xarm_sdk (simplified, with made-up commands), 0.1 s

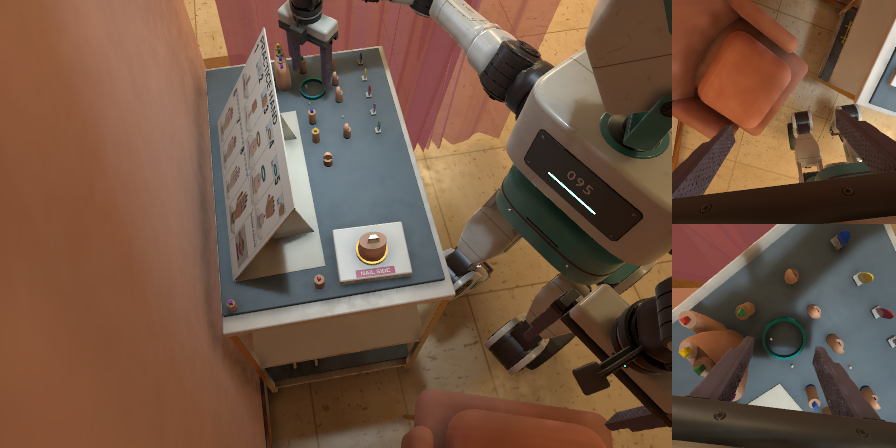R 241 -636 836, 0 0 -100, -33 94 0, 75. L 395 194 1076, 0 0 -100, 0 -100 0, 128. Base. Camera 709 115 1742, -26 -37 -89, -80 60 -1
right.set_servo_cartesian([240.8, -635.7, 835.9, 179.9, 0.2, -160.5])
right.set_gripper_position(500)
left.set_servo_cartesian([395.3, 194.2, 1076.4, 180.0, 0.0, 0.0])
left.set_gripper_position(850)
base.move(0.0, 0.0, 0.0)

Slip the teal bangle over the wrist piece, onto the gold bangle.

right.set_servo_cartesian([240.8, -635.7, 811.9, 179.9, 0.2, -160.6])
left.set_servo_cartesian([395.3, 194.1, 1076.4, 180.0, 0.0, 0.0])
base.move(-0.1, 0.0, 0.0)
